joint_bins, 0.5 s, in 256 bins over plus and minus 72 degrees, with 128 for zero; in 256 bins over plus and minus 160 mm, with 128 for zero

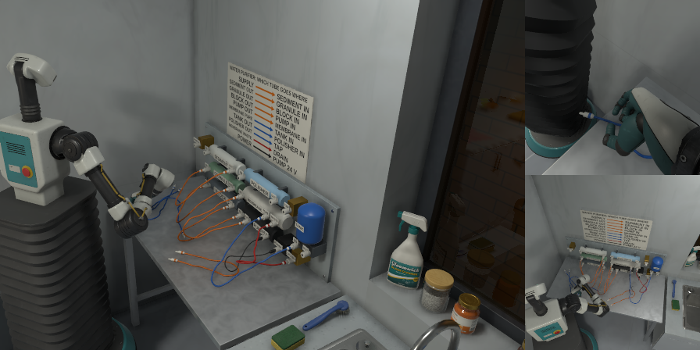R joints -7 37 123 79 -98 -41, 264 -220 875, -32 7 -94, 22 98 0, 8, tips 18 30 106, 18 64 108, 6 43 74, -10 40 66, -21 39 59. Torso joints 397. Base. Camera -1247 -1310 1970, 85 29 -44, 34 -94 5

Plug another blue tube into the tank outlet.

129 126 126 127 127 127 22 128 128 128 128 128 128 128 128 128 128 128 128 128 128 128 128 128 128 128
